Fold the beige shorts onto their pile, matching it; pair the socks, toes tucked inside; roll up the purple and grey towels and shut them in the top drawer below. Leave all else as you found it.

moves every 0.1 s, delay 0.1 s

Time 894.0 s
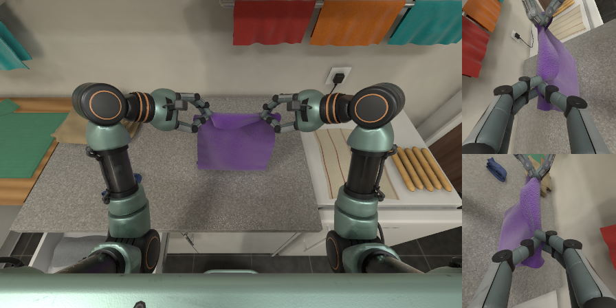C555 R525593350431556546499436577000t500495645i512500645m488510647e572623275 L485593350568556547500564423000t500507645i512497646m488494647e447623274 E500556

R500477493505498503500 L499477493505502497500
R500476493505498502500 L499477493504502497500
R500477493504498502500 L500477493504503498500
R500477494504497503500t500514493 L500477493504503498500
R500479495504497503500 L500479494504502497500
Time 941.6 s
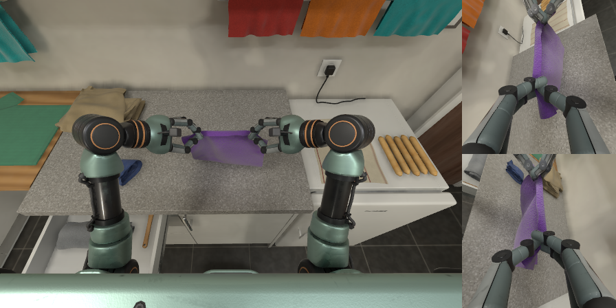C555 R519609345433559545499439579000t500495645i512496644m488507647e553628262 L479609344564560548501561421000t500505645i512505643m488492646e439628261 E500556

B517501499
hold
L500495488
hold
hold
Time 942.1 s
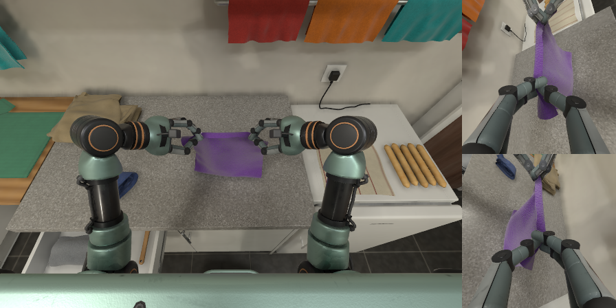C555 R519608344433559545499438579000t500495645i512496644m488507646e553628260 L479608343564560548501562421000t500505645i512505643m488492646e439628259 E500556

hold
hold
hold
hold
hold
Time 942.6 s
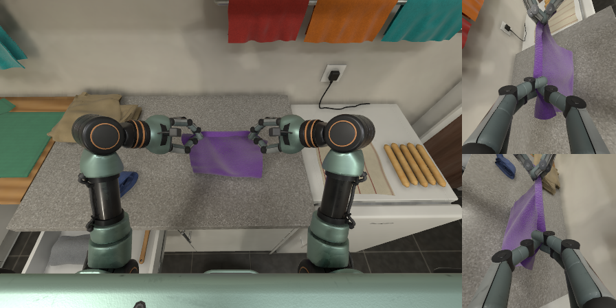C555 R519609344433559544499439579000t500495645i512496644m488507646e553628258 L479609344564560547501561421000t500505645i512505643m488492646e439628257 E500556

hold
hold
hold
hold
hold
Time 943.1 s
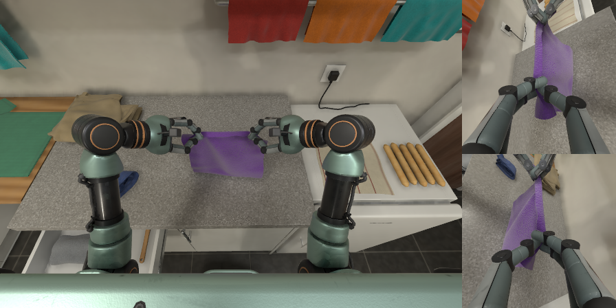C555 R519609344433559545499439579000t500495645i512496644m488507646e553628259 L479609344564560547501561421000t500505645i512505643m488492646e439628258 E500556

hold
hold
hold
hold
hold
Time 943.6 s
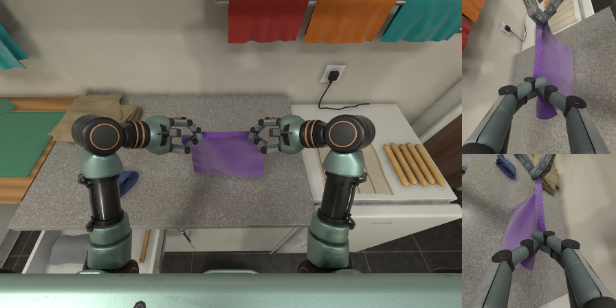C555 R519609344433559545499439579000t500495645i512496644m488507646e553628259 L479609344564560547501561421000t500505645i512505643m488492646e439628258 E500556

hold
hold
R501497500 L501497500
R501495503500500499500 L501496503
R501492506500501499500 L502494506500499501500
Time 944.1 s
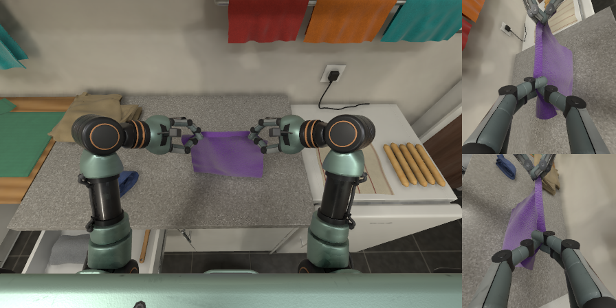C555 R519609345433559545499439579000t500495645i512496644m488507646e553627261 L479609344564560548501561421000t500505645i512505643m488492646e440628259 E500556

R501491507500501499500 L502494507
R502490507499501498500 L502493507499499501500
R502491507499501498500 L502493507
R500490508 L501493507
R500491507500501499500 L500494507500499501500
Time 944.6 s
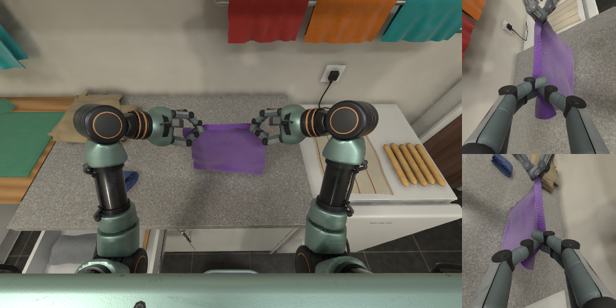C555 R519605349435561545499440580000t500495645i512496644m488507646e552625268 L480606348563562548501560420000t500505645i512505643m488492646e444626265 E500556

R500490508500501499500 L500494508499499501500
R500491508499501499500 L501494509
R500492509499501499500 L500494509499500501500
R500492509499501499500 L500494509
R500493507 L500495507500499501500
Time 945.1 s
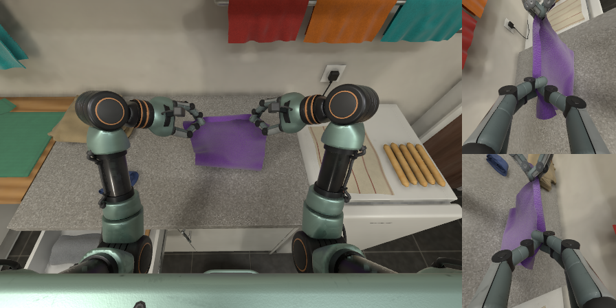C555 R519600354437563545499441581000t500495645i512496644m488507646e551622275 L480603353561563547501559419000t500505645i512505643m488492646e445624272 E500556

R500495504500500499500 L500497504
hold
L500498499500500500500
hold
hold
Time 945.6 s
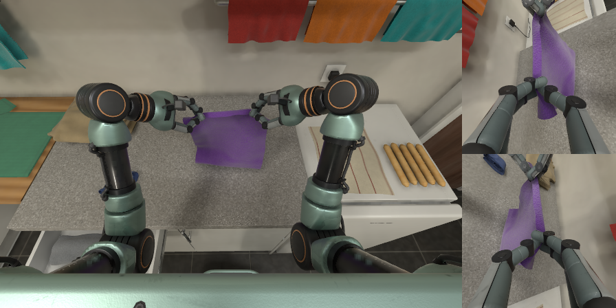C555 R519599356438564545498441581000t500495645i512496644m488507646e550621277 L480602355561564548501559419000t500505645i512505643m488492646e446623274 E500556

hold
hold
hold
hold
hold
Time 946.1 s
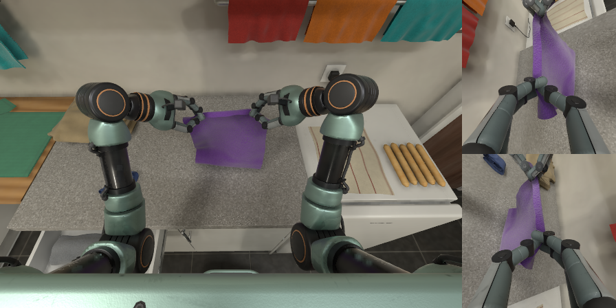C555 R519599356438564545498441581000t500495645i512496644m488507646e550621277 L480602355561564547501559419000t500505645i512505643m488492646e446623274 E500556

hold
hold
hold
hold
hold
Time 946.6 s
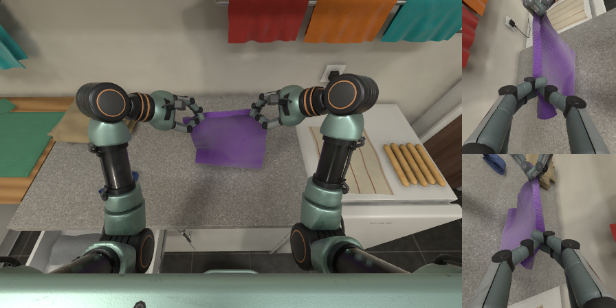C555 R519599356438564545498441581000t500495645i512496644m488507646e550621277 L480602355561564547501559419000t500505645i512505643m488492646e446623274 E500556

hold
hold
hold
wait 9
R500499502 L500500502
R500499505 L500501505
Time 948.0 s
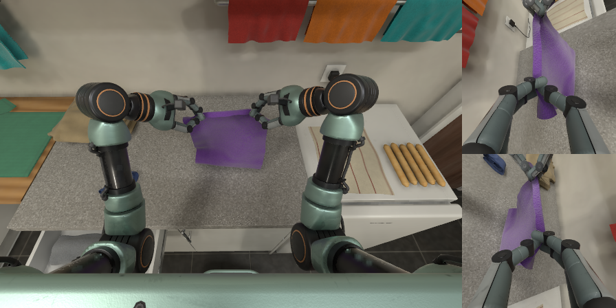C555 R519599356438564545498441581000t500495645i512496644m488507646e550621277 L480602355561564547501559419000t500505645i512505643m488492646e446623274 E500556

R500500508501501499500 L500502508501500501500
R500500510 L500504510501499501500
R500500511501501499500 L500505511501499501500
R500500512502501499500 L500505511501499501500
R500503511 L500506510501499501500
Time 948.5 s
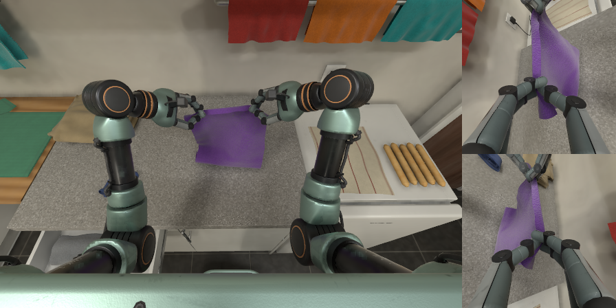C555 R519599361439564547499440580000t500495645i512496644m488507646e550620280 L479605361560564548501560420000t500505645i512505643m488492646e447622275 E500556

R500505510501501499500 L500506510501499501500
R500507509 L500507508501499502500
R500508509501501499500 L500507508
R500508509501501499500 L500507507501499501500
R500508508501501499500 L500507507501499501500
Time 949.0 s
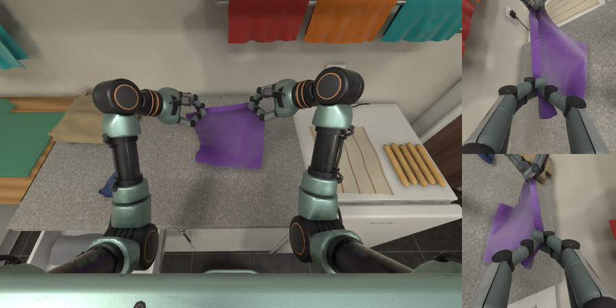C555 R519603367441564549499439579000t500495645i512496644m488507647e550619280 L479609366557565550501561420000t500505645i512505643m488492646e448622276 E500556

R500508508501501499500 L500507507501499501500
R500509508500501499500 L500507507
R500509508500501499500 L500507507501499501500
R500509508501501499500 L500507507
R500508509501501499500 L501507507500499501500
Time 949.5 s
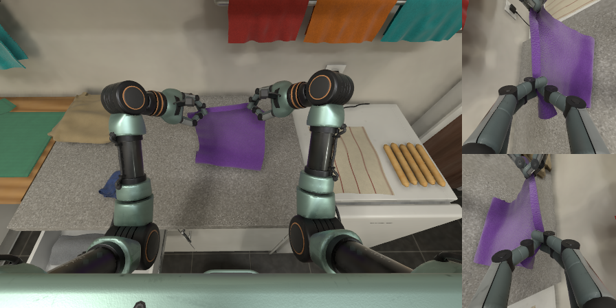C555 R519608372443565550499439579000t500495645i512496644m488507647e549619280 L479613371556565552501562421000t500505645i512505643m488492646e449622276 E500556

R500508508 L500507508500499501500
R500508509500501499500 L500508508500499501500
R501509509 L500508508500499501500
R500508509500501499500 L500507508
R500508508 L500507508500499501500
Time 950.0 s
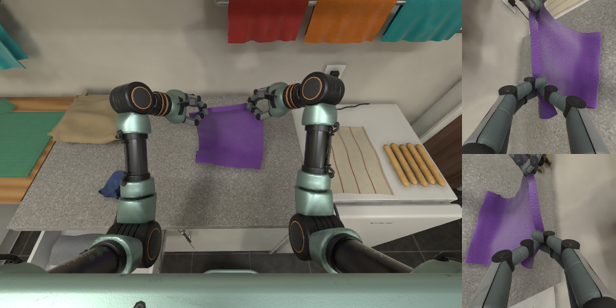C555 R519613378444566550499439579000t500495645i512496644m488507647e550619282 L479618375554566552501561421000t500505645i512505643m488492646e450621277 E500556

R500508508501501499500 L500507508
R500508508 L500507508501499501500
R500506507500501499500 L500506506
R500504504 L500504504
R500501501
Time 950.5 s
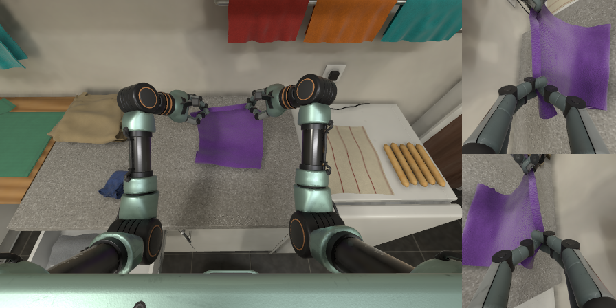C555 R519618382446567551499439579000t500495645i512496644m488507647e550618283 L479622380552567553501562421000t500505645i512505643m488492646e450621279 E500556

L500500499500500501500
L500499498
L500498498500500500500
hold
L500499499
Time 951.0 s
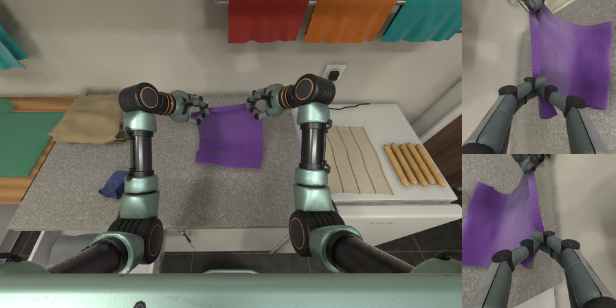C555 R519618383446567551499439579000t500495645i512496644m488507647e550618283 L479622380552567553501562421000t500505645i512505643m488492646e450620279 E500556

hold
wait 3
R501502501 L500502501
R501505504501500500500 L500505504
R501509507 L500508507501500500500
R501511508501500499500 L501510509
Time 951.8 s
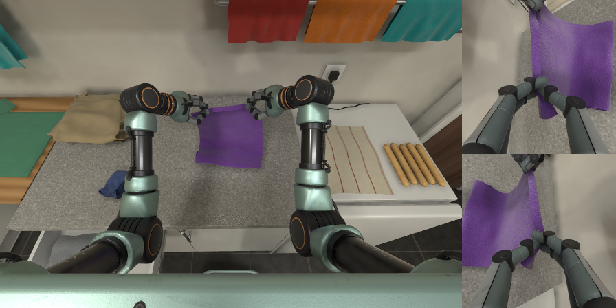C555 R519621385446566552499438579000t500495645i512496644m488507647e550618283 L479624382552567553501562421000t500505645i512505643m488492646e450620279 E500556

R501512508 L501512510501499501500
R501512508502501499500 L501512510501499501500
R502512508 L501511509
R502513508 L501511509502500500500
R501512509501500500500 L501511509
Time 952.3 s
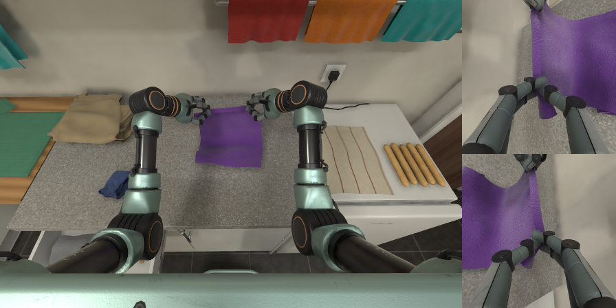C555 R519628390447566553499437577000t500495645i512496644m488507646e552618284 L480631388551566555501563423000t500505645i512505643m488492646e450619281 E500556

R501512509 L501512510501499501500
R501512509502501500500 L500511510501499501500
R501512509502501499500 L501511510502499501500
R501512509 L501511510
R501511509502501499500 L501511509
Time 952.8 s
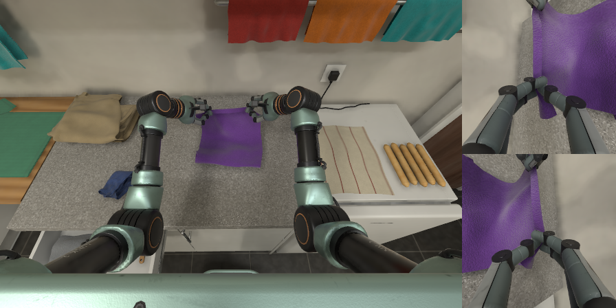C555 R520634395448566555499435576000t500495645i512496644m488507646e553617286 L480637394550566557501565424000t500505645i512505643m488492646e450618283 E500556

R501512509 L501511510502499501500
R501512509 L501511510
R502512509502501499500 L501511510502499501500
R502512509 L501511510
R501512509 L501511510502500501500
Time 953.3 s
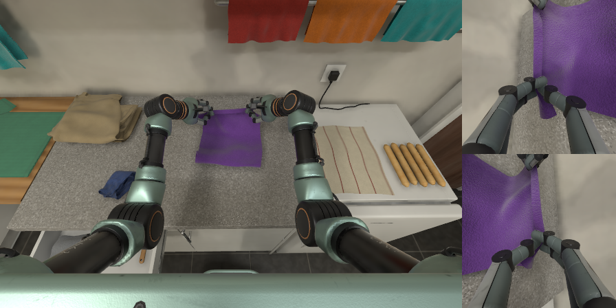C555 R520642400450565557499433574000t500495645i512496644m488507646e553615288 L481644400548565559501567425000t500505645i512505643m488492646e451616286 E500556

R501511509502501499500 L501510510
R501512509 L501510510501499500500
R501511509 L501510510501499501500
R502511510501500500500 L501510510501499501500
R502511510501501499500 L501510510
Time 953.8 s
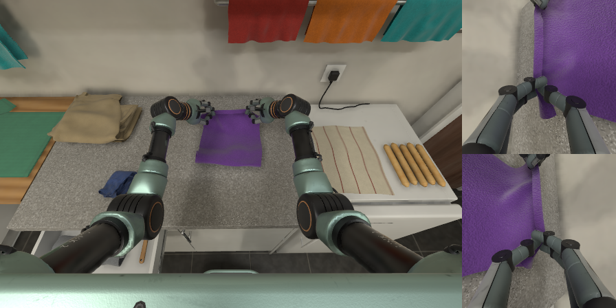C555 R521648406450564559499432573000t500495645i512496644m488507646e554612292 L481650406547564560501568427000t500505645i512505643m488492646e451613290 E500556

R501511510501501499500 L500509510501499500500
R500511510 L500509510
R501511509 L500509510501499501500
R501510509501501499500 L500509509
R501508508 L501506507501500501500
